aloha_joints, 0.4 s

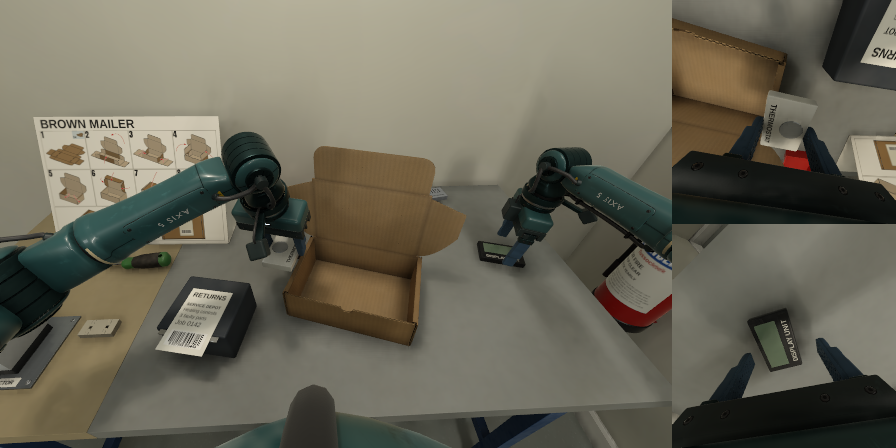R joints 64 53 -62 65 -103 87 -60, 542 -424 895, 3 7 -100, -93 37 0, 86. L joints 68 25 -66 100 -119 97 -131, 496 65 975, 25 -7 -97, 29 96 0, 55. Torso joints 419. Base. Head -4 41. Camera 113 -6 1355, 75 -5 -66, -7 -100 0
[1.195, 0.431, -1.157, 1.748, -2.084, 1.699, -2.283, 0.50, 1.111, 0.919, -1.080, 1.132, -1.799, 1.514, -1.052, 0.78, 0.419, 0.000, 0.000, 0.000, -0.069, 0.715]

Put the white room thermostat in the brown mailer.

[1.152, 0.262, -1.233, 1.697, -2.173, 1.673, -2.197, 0.46, 1.116, 0.914, -1.085, 1.125, -1.795, 1.529, -1.104, 0.78, 0.418, 0.000, 0.000, 0.000, -0.070, 0.714]
